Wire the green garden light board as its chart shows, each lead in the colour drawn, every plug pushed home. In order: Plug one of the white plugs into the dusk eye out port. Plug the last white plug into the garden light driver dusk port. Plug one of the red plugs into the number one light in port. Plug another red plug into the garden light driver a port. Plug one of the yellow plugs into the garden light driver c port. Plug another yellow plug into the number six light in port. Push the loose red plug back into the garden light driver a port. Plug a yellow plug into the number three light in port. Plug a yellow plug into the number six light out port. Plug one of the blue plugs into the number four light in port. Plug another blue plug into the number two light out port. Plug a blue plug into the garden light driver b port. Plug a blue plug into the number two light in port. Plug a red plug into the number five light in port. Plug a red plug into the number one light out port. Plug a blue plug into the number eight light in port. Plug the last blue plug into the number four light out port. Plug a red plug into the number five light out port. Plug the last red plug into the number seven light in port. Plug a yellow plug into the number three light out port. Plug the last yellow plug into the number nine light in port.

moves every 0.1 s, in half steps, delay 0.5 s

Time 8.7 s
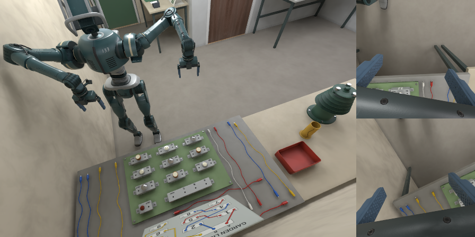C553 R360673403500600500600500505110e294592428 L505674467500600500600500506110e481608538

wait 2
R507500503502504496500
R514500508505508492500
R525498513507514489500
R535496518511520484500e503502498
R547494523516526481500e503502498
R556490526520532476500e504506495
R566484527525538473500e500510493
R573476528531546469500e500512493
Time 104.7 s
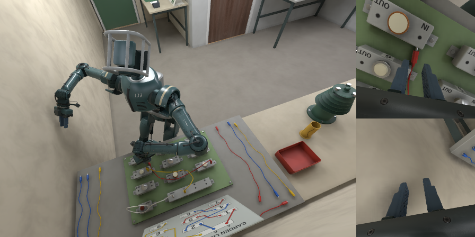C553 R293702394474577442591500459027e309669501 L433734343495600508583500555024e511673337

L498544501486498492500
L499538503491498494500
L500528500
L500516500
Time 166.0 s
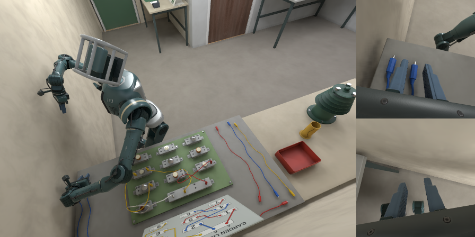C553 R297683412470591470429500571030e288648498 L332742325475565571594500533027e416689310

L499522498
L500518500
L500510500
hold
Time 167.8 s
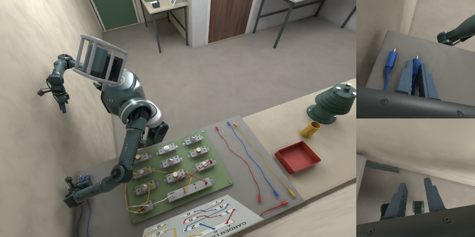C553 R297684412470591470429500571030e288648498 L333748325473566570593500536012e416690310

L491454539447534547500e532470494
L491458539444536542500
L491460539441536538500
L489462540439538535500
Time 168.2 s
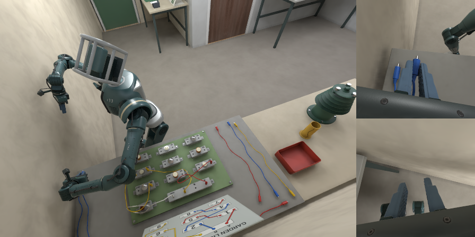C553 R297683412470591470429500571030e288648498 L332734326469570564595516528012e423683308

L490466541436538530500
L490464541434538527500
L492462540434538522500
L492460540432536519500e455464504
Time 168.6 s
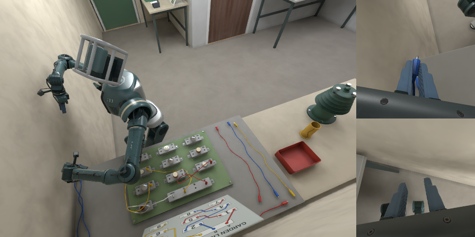C553 R297683412470591470429500571030e288648498 L330722335454578542583555488012e431677306

L492460545432536511500e443452507
L490456548433534509500e430448512
L491456550441528503500e425454516
L493456546452522502500e428454521
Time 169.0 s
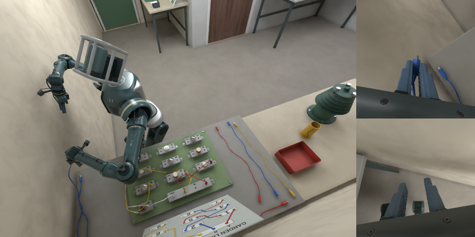C553 R297683412470591470429500571030e288648498 L328714343444581519560555441012e429672306

L496474528472514501500e455470518
L497492511
hold
hold
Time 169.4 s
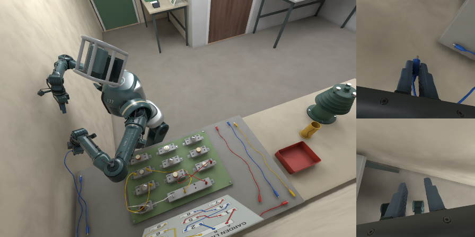C553 R297684412470591470429500571030e288649498 L326706353438579494536521409012e418663307

hold
hold
hold
B500500501
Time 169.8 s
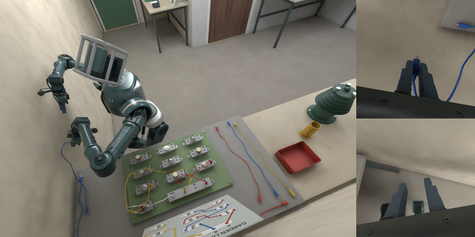C553 R297684412470591470429500571030e288648498 L325700359436575483525500403012e408657310

B499501506
B496502516
L502500499 B493503529
L502500499498500501500 B491504541
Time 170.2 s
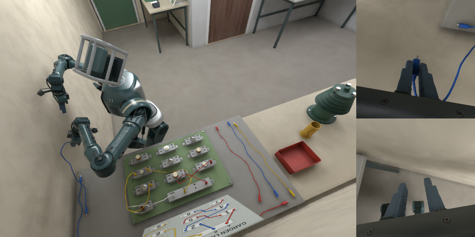C553 R297683412470591470429500571030e288648498 L325700359436575484525501403012e409657310

B489506551
B487507560
B485507568
B484508575
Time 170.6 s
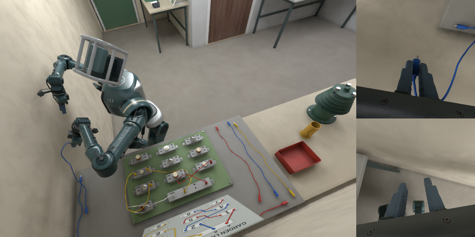C553 R298684411471591470429500570030e288648496 L326700358437576483526501404012e412657310

B483508579
B483508581
B482508581
B483509579
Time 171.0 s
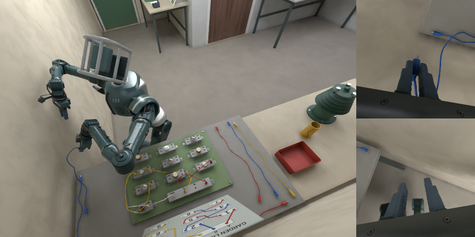C553 R308684397475591466419500559030e285648480 L344700349440575473540500409012e434657314

B483508576
B485507571
B486507564
B488506555
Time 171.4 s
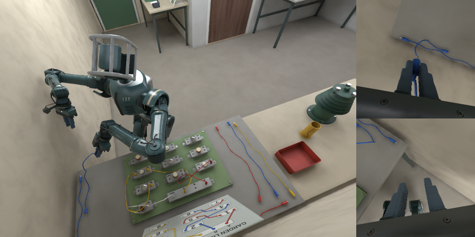C553 R326683378484591461408500539030e286648454 L372700339447575461560500420012e468657326

L500500500 B490505545
B493504534
B496503522
B498501511
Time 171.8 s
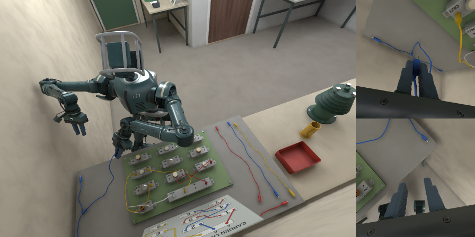C553 R349683364492591459402500518030e292648430 L402700337457575450576500435012e498657345

B499499511
B500497524
B500494542
B499493557
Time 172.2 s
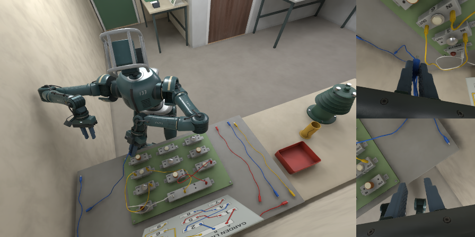C553 R364683359498591458400500504030e299648416 L420700339464575444584500446012e515657360

B499492564
B499493562
B500493554
B500495541
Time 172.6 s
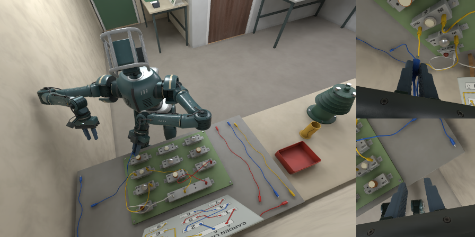C553 R367683356500591458400500499030e300648410 L425700339467575443587500450012e518657364

B500497523
hold
hold
hold
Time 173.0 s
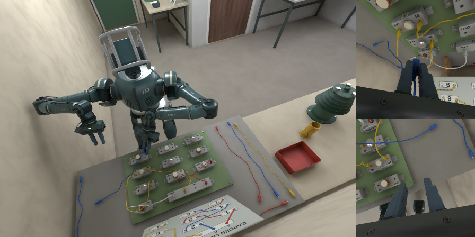C553 R380683349507591458401500484030e306648390 L439700341476575438593500464012e529657382

hold
R500504496500502500497 L499500498
R491522475499510503500 L491500494
R484542451499520506500 L484500489
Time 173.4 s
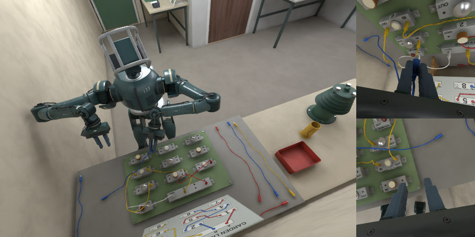C553 R388683345511591459403500474030e309648380 L448700343482575436596500473012e532657390

R477560432497534507500 L480500487
R473566422493544507500 L480500487
R470568417489550509500 L480500487
R470568417487554510500 L483500487
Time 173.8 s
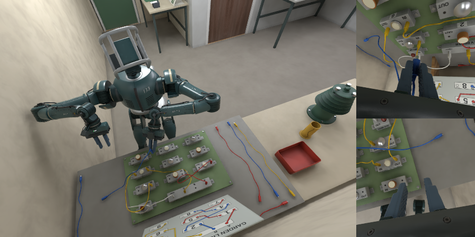C553 R388684345511591459403500475028e309648381 L448700343482575436596500473012e532657390

R470568420483558510500e550510455 L490500492
R471566422479558511500e554512455 L496500498
R471562422476556510500e557522455
R471566422475554509500
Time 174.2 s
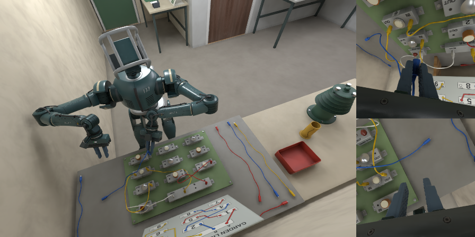C553 R384695332497590456400495497027e313652376 L444700340483575437596500473012e529657387

R470568420473550510500
R473570422472546508500
R477574432474538507500
R483576445478530506500
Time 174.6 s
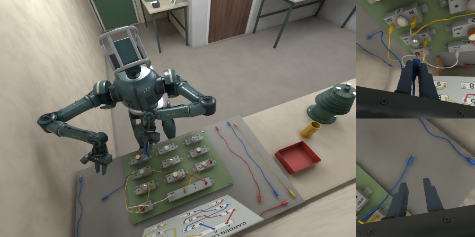C553 R377709316472584453408490537027e322655367 L442700338482575437596500473012e526657385

R489574467486518504500
R496566486
R498542497
hold
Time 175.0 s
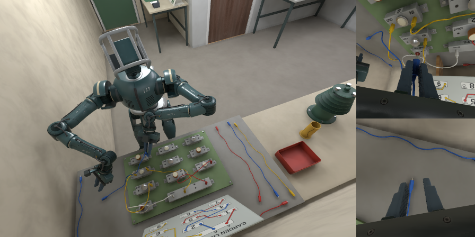C553 R371723299449572453428494569027e334663358 L442700338482575436596500473012e526657385

hold
hold
hold
hold
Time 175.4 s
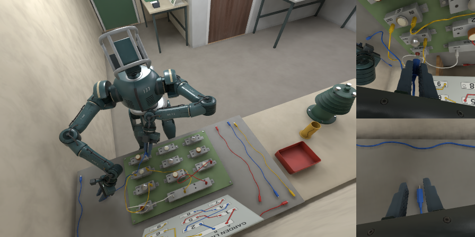C553 R368738292440566454439499579027e343673355 L442700338482575437596500473012e526657385

R503500501
hold
R502500499
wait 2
R506512506498504501500
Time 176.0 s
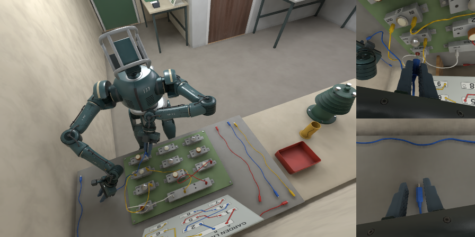C553 R368740292441566454438500579027e343674355 L442700338482575437596500473012e526657385

R511524510498508501500
R507532507500506500500
R502530503
R500524500
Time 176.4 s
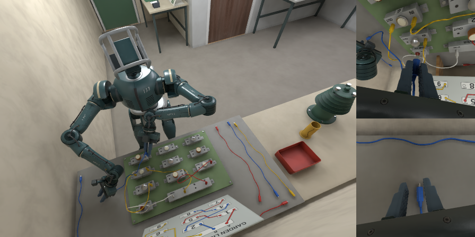C553 R369740291441566454438500579027e343674355 L442700338482575437596500473012e526657385

R500518500
R500510500
hold
hold
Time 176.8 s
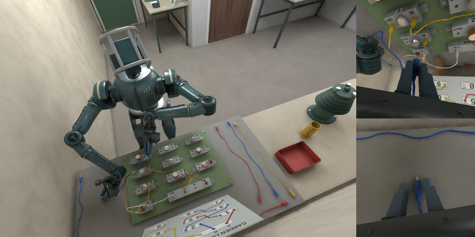C553 R370745293439566456441500581027e346677354 L442700338482575437596500473012e526657385

R500502500500500500473
hold
hold
hold
hold
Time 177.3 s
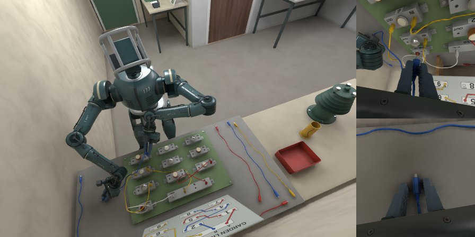C553 R370748293439565455441500581027e347679354 L442700339482575436596500473012e526657385

hold
R498480501e499482498
R498442501
R503402498497502495500
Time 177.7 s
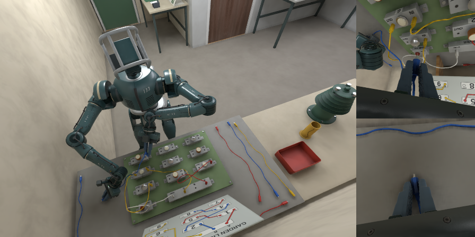C553 R370748293439565455441500581013e347679354 L442700339482575436596500473012e526657385

R507384500491506485500
R520378502484510474500 L519500505
R536378506482514467500e472448512 L552500515500498500500
R555384513480516460500e491448508 L586500525502494499500
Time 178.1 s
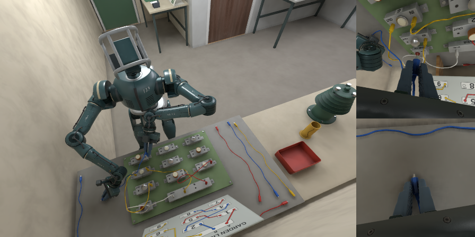C553 R370745293439565455441500581012e347678354 L442700338482575437596500473012e526657385

R569394516478518457500e500460504 L608500530503492501500e585506589
R580404519479522454500e512468500 L619498533503492501500
R590414520481522450500 L621500533502492499500
R599430524484524447500 L622502530503490498500
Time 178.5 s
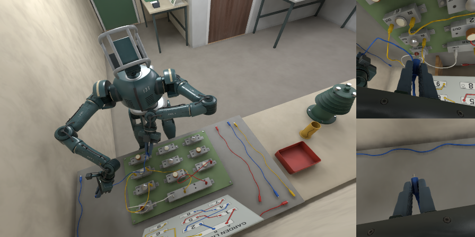C553 R373721293446570453446514583012e340667356 L444700339483575436596500473012e527657386

R609444524485526446500 L624502529503488498500
R616464527489526444500 L625502531504488500500
R621480529490526442500 L624502534503488501500
R621492529493526443500e548514487 L621504536502488499500
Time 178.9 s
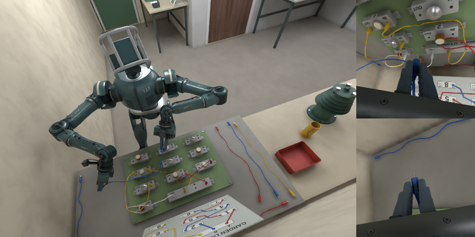C553 R388700297462577448467541585012e339658357 L467700345485576437598501478012e544659403

R622498530498528443500e555518487 L622510538502488499500
R623506532500528443500e556526489 L612532532502488499500
R623520532503526444500e558534490 L594562527502490499500
R617538529506526445500 L565586518502492499500
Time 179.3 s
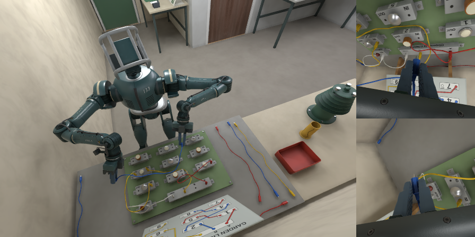C553 R408690301482582445498555583012e347656355 L490700351490577437599500485012e556664430

R607558525509524445500 L534598510502492499500
R597580525511524449500 L509596504
R584596521511522453500 L498584501
R567602517513518459500 L498558501501498502500
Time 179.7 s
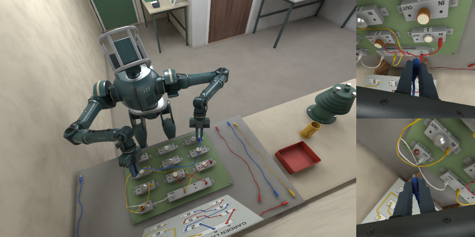C553 R437690309507583445541548578012e359660352 L518705359496578437600500494012e557669457

R551606513511514465500e506578513 L500528500
R531600509508510474500 L500506500500500500500
R513590506505506485500
R501564502503502493500
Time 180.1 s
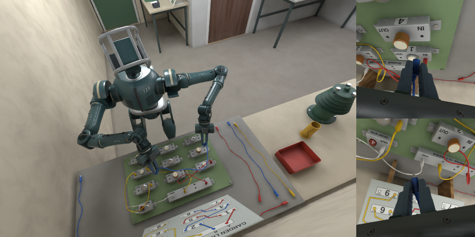C553 R459703314528580447568523570012e369672351 L524725361499579438600500498012e556670463

R497532499
hold
hold
R499514498 L504512500492500502500
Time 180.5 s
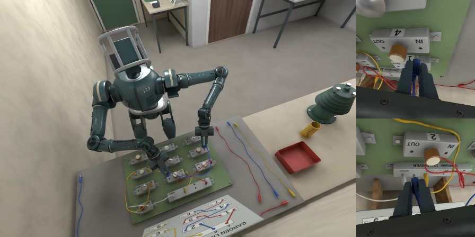C553 R468724317541576449577502564012e372688353 L524730361499579438600500499012e556670462

R498528497 L507524500485500502500
R499528498 L506524501488500503500
R498516501 L501514502
R498512501 L500512500
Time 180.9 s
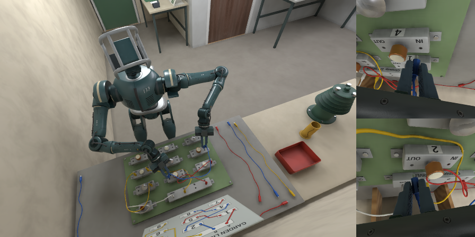C553 R468730317542576449577500563012e371694355 L524730361499579438600500499012e556670462

R498512501 L500512500502500499500
R498510501503502501500
hold
hold
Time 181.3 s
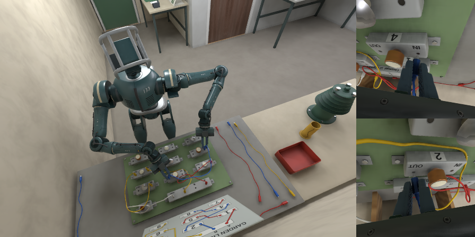C553 R468734317542576449577500563012e371696356 L525734361498574433600501499012e556670464

R498506501501500502500
hold
L498506501
R498512501504500502500 L499510503503500501500
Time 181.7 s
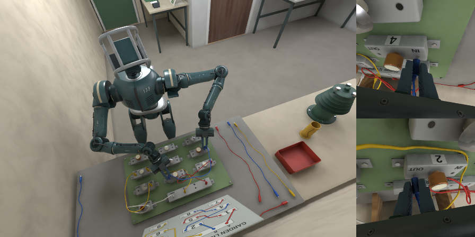C553 R468736317542575449577500563012e371697356 L525735362498574433600501498012e556670463

R498518501505500504500 L499516503506500501500
R497524502506500506500 L499522503507500500500
R497528502 L500526504507500500500
R497528502 L500526504
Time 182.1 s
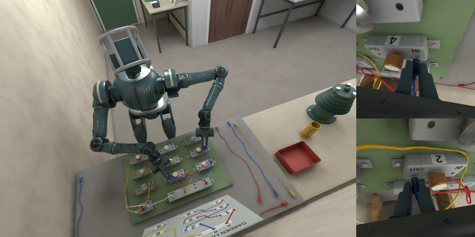C553 R468736317542575449578500563012e371697356 L525736362498574433600501499012e556670463

hold
hold
hold
R498508501501500502500 L499506503503498501500
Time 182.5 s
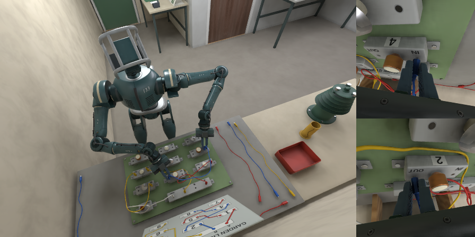C553 R468736317541576450577499563012e371697356 L525736361499575433600500498012e556670462

R500498500500500500500 L498498501498498501500
R500496500499500498500 L500496500
hold
hold
R500496500500500500510 L498496501498502501510
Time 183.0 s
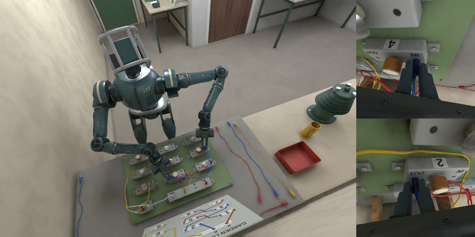C553 R468737317541576450577500563012e371698356 L525737361498575433600501498012e556670462

R500496500500500500509 L498496501498502501509
L500498500500500500500
hold
hold
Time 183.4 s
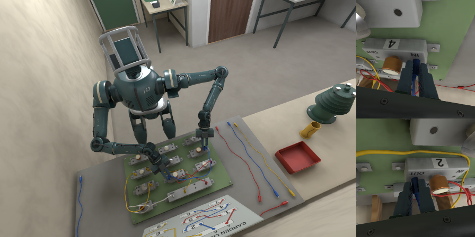C553 R468737317542575449577500563012e370698356 L525737361499574433600501499012e556670463

hold
hold
hold
hold
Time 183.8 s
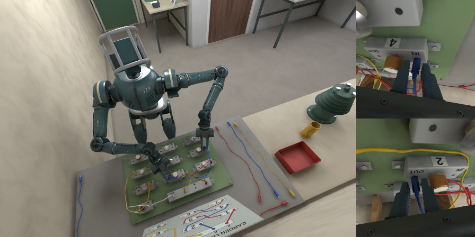C553 R468737317542575449577499563021e371698356 L525737362498574433600502498021e556670463

R499502498
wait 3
R496490505e495490496 L500490507
R492480510e491486494 L499480514e494504525
R490472514e487486494 L500472519
R489466516 L502466518
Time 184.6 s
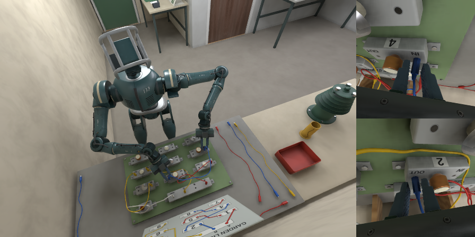C553 R468737317542575449577499563021e370698356 L525737361498574433600501499021e556670463

R488436515 L503438517
R483406515500500500509 L502412518501496506514
R470388516 L496408517509484530500e489508535
R456390516 L488420512516472553500
R430408508498496504500 L480436498524466565500
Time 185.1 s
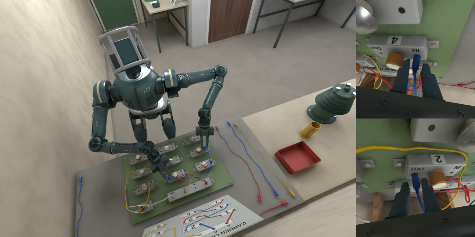C553 R467735318542575449577500563021e369696356 L525734363498574433600501499021e555671467

R408428503495490510500e418454501 L475448487529464567500
R401454500487474525500 L469456477533464564500
R410470499479456539500 L466462467533462562500
R423482501476444548500 L457466454537464557500
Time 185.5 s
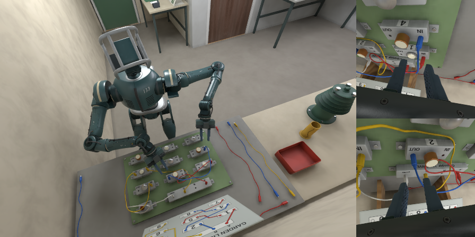C553 R463716322542575449577499563030e365688353 L525718368495575434599510504035e552670475

R431486503476442548500 L452468441535468549500
R436488507477442547500 L447468425522482529500
R440486509478440549500 L444470417
R444486511478440549500 L447474422
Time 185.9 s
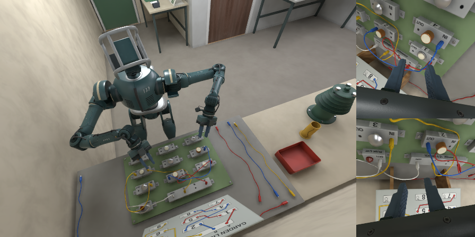C553 R446700323541576449571508570030e351679353 L520705366474579445580550533035e555670468

R446488515480438548500 L457478435
R447486516482438547500 L476488461
R450486519482438547500
R452486520483436545500
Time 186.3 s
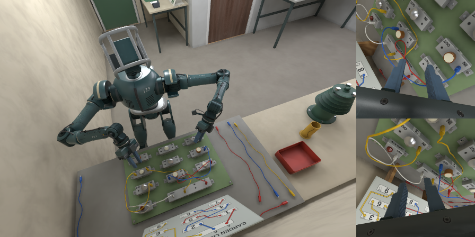C553 R431697324535580451530540587030e339671356 L510698354457579456551561561035e558667449

R453486522485436544500e469474522 L501500502
R450486526486436546500e467474523
R451486528488434545500e470478523
R451486530490434544500
